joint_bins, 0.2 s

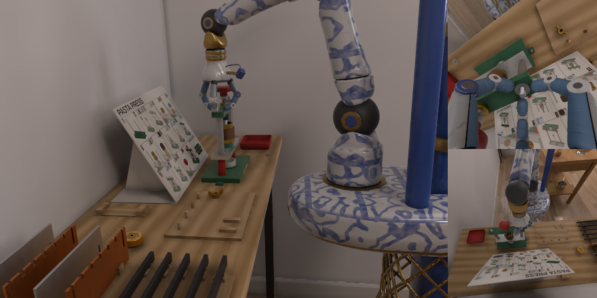R joints 19 7 1 104 0 68 -47, 435 -127 1015, 1 0 -100, 88 47 1, 30, tips 0 -23 132, 20 12 132, -20 12 132. Torso joints 461. Base. Camera 207 1108 1273, 17 -94 -29, -99 -16 -5

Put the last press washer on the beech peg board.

128 129 128 127 128 128 128 54 128 128 128 128 128 128 128 128 128 128 128 128 128
